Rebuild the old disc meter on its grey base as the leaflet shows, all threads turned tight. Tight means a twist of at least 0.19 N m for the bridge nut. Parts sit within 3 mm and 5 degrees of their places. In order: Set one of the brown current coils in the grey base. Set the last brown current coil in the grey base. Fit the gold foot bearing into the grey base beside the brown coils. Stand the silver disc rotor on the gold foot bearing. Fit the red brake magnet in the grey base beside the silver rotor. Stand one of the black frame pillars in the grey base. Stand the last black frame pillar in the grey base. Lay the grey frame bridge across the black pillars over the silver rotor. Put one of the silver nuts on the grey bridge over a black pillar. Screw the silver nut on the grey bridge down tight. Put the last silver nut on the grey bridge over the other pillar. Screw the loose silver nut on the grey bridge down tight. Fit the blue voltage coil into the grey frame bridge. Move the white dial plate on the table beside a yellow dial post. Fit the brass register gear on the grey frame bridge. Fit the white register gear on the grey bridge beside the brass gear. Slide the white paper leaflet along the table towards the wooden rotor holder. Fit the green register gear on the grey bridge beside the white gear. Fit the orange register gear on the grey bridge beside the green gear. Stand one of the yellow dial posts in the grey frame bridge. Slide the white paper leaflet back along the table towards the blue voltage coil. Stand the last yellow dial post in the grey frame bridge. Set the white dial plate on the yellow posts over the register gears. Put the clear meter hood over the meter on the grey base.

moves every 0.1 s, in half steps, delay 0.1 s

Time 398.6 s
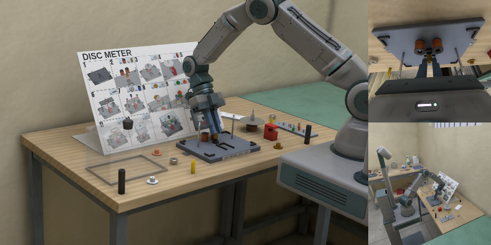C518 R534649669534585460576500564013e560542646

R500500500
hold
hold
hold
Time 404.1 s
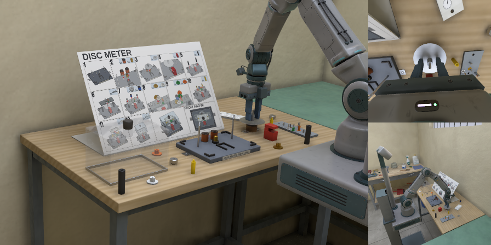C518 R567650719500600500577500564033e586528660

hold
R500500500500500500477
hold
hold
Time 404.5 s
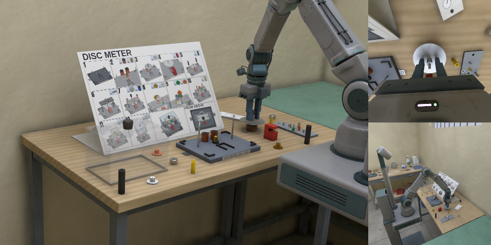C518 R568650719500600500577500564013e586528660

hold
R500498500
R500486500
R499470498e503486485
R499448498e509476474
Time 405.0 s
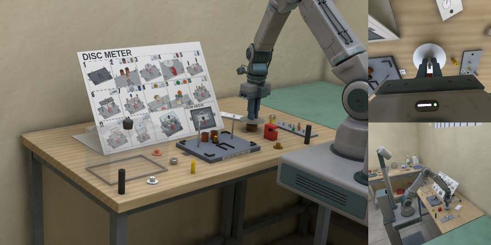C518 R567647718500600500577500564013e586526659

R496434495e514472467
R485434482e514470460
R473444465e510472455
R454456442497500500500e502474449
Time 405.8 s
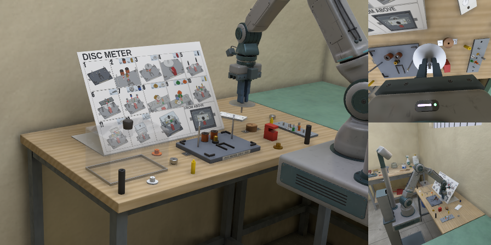C518 R552629698500600499577500564013e588516640

R433494413
R434496412
R441502414501500502500
R449510423
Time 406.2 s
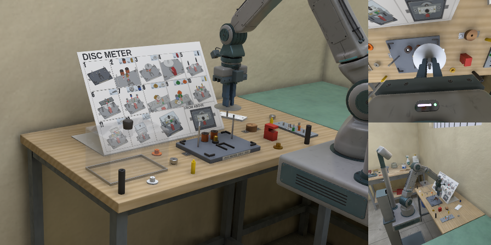C518 R539629680501600500577500564013e585515631

R462520435
R477536457
R488548476
R495544488
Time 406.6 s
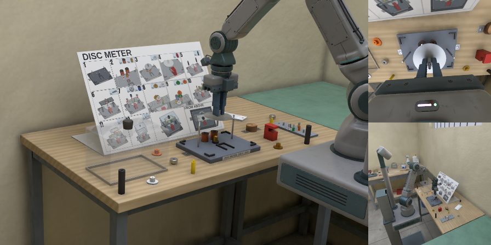C518 R533635670500600500577500564013e581517628

R500530497
R501514502
hold
hold
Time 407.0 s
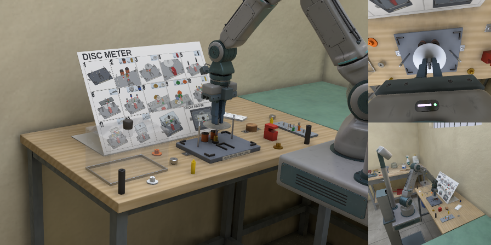C518 R533640670500600500577500564013e579518629

hold
R500500500
R498504501
R497508500
R500510500
R500510500
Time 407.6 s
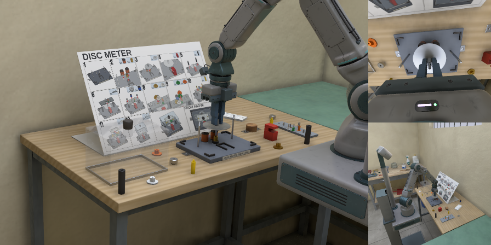C518 R533641670500600500577500564013e578519629

R500510500
R500510500
R500510500
R500510500
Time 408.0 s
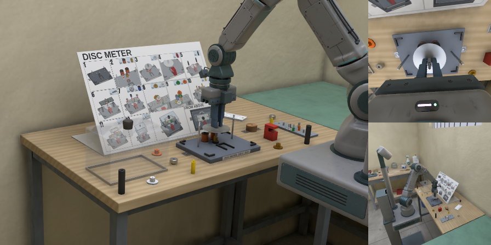C518 R533643670500600500577500564013e577520630

R500510500
R500512500
R500510500
R500508500e493504495
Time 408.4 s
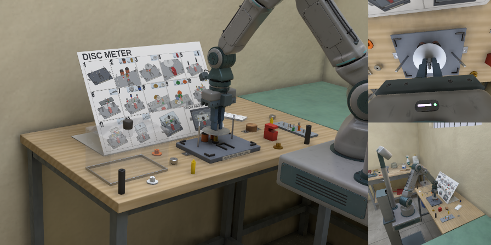C518 R533645670500600500577500564013e576521631

hold
hold
hold
R500502500500500500510
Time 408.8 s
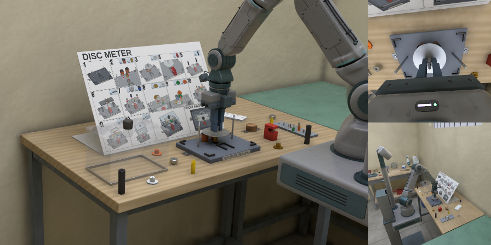C518 R533646670500600500577500564013e575522630

R500502500500500500507
hold
hold
R502492499
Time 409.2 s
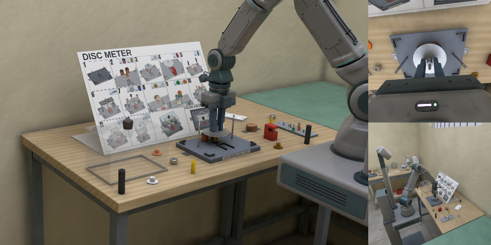C518 R533646670500600500577500564020e575522630

R500480500
R500460500
R500442500
R505436503
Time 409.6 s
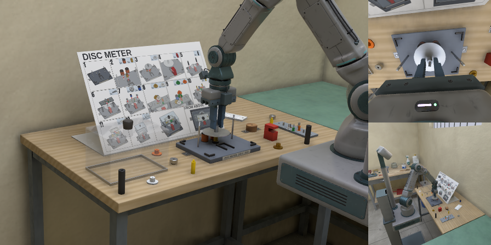C518 R533641670500600500577500564020e579518628

R513444510
R531458521500498500500
R554474533
R574486545500498500500
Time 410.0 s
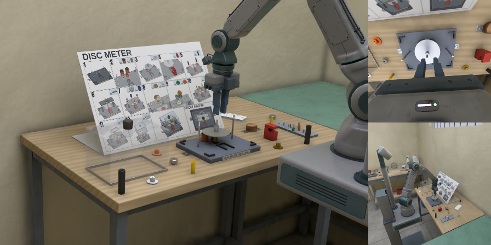C518 R537630673500600500576500565020e587514628

R585498552500498500500
R589504556500498500500
R590508558500496500500
R590510558500496500524
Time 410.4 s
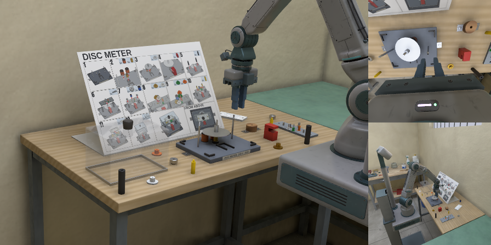C518 R554630684500600500575500566020e594511633

R590514558
R585522554500498500500
R577530548e502510537
R560540538502498499500
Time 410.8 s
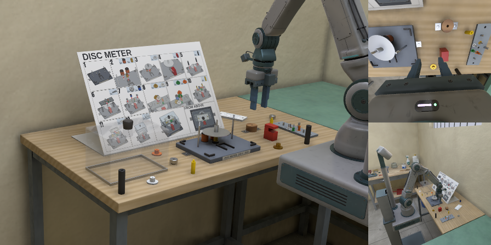C518 R572633695499600500574501568044e598512641

R539550525502498499500
R520550512
R509538505
R503522500
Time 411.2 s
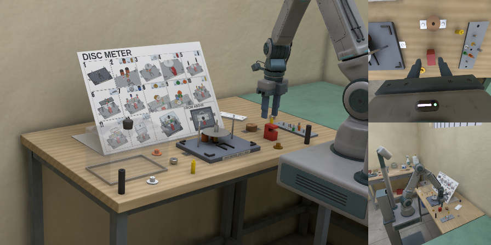C518 R580643700499600500573500569044e595516648

hold
hold
hold
hold
R500510503
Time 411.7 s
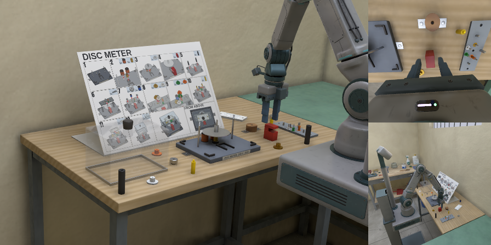C518 R580645700499600500573500568044e595516649

R500520503
R500530503
R498536501
R500530503
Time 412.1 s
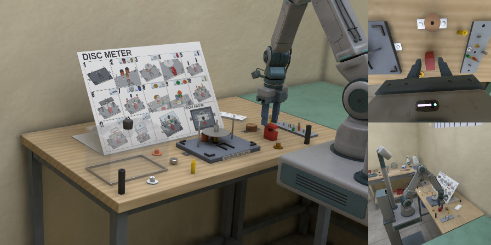C518 R580649700499600500573500568044e592519653

R500522500
R500510500
hold
hold
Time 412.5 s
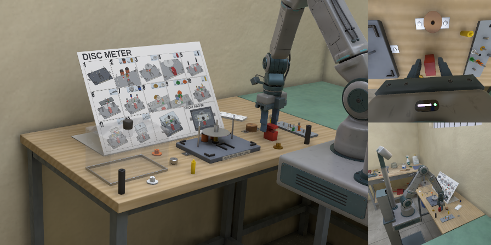C518 R580653700499600500573500568044e592521655

hold
R500500500499500498477
hold
R500500500
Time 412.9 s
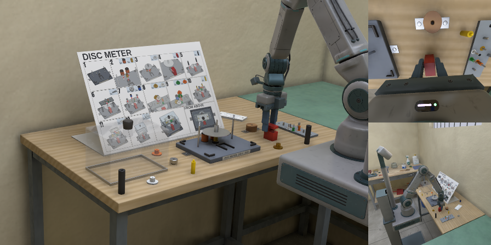C518 R580653700500600500573500568026e591521655

hold
R500492500
R500478500502500499494
R496462495502490499500
R490452485500474500500
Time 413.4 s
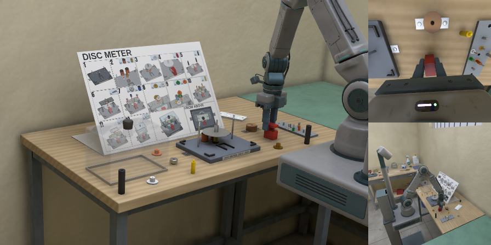C518 R580651700501600500573499569026e592519652

R482452476500456500500
R477462470500440500500
R475474464500430500500
R475482464500426500500
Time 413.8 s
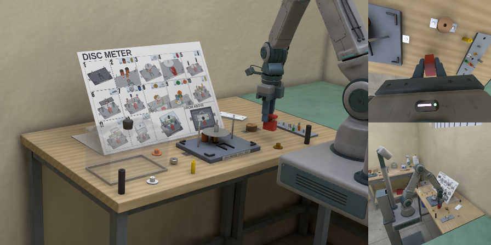C518 R576642695500600501545499589026e597513645

R475488464498426501500
R474490462498426501500
R475494461500428500500
R475494461500428500500
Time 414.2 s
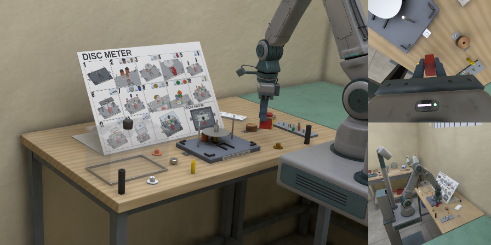C518 R571640688500600500493500600026e601511643

R477494460500426500500
R477496460500426500500e503494487
R478496458500428500500e501496486
R478496458500428500500
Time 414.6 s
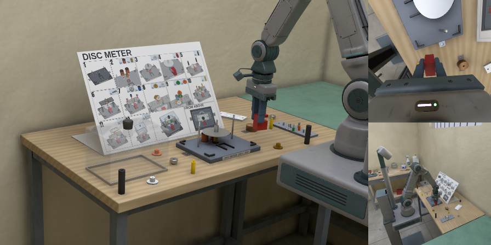C518 R566639679499600501444499583026e602510640

R479496460500426500500
R481498459500426500500
R481498456500426500500
R483498457500428500500
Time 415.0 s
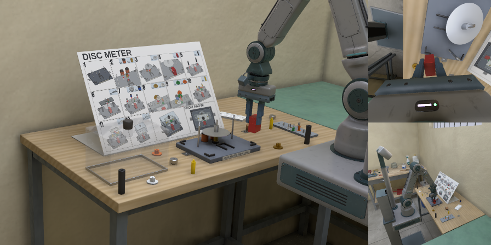C518 R562639671499600500410499543026e603509639

R481496459500428500500
R478498458500428500500
R478498458500426500500
R477500460500426500500
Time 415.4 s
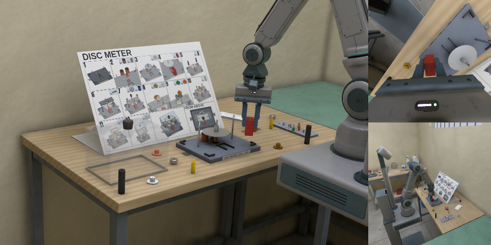C518 R557639662499600500400500493026e603509638

R471502465500430500500
R463504471500434500500
R459512479500448500500
R463524490498464501500
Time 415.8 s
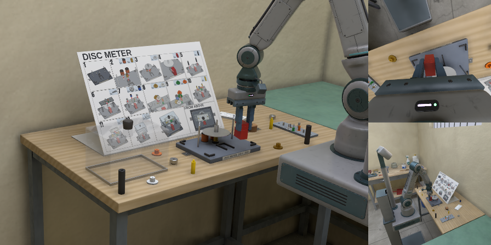C518 R551640655500600500416500446026e600511640

R473530496498480501500
R486528499
R499518498
R502508499
